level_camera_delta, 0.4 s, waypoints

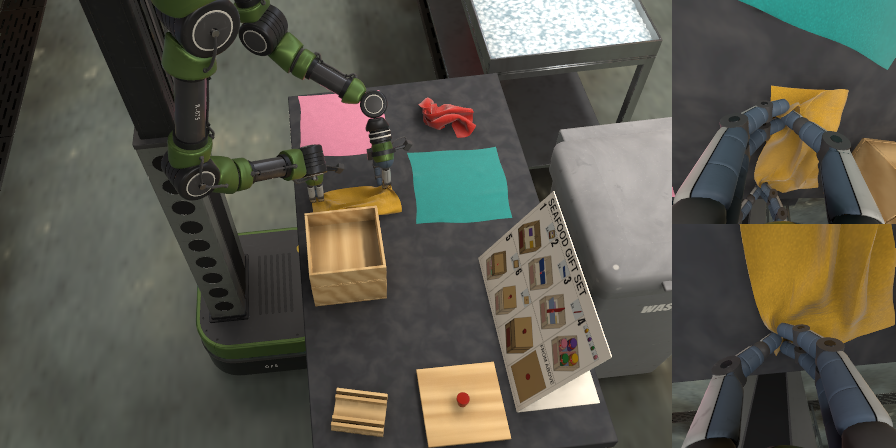R -159 1548 1196, 0 100 -3, 9 -3 -100, 0, tips 0 -11 147, 12 1 147, -12 2 147. L 33 1527 1219, 3 99 -12, 23 -12 -97, 0, tips 0 5 146, 12 -3 146, -12 -5 147. Base. Camera 1566, -5 81 58, 100 7 0

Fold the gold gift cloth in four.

R500487496500500500500t500524487i500483490m500482490 L504491497503504501501t500485492i500510496m500512495 B500500500
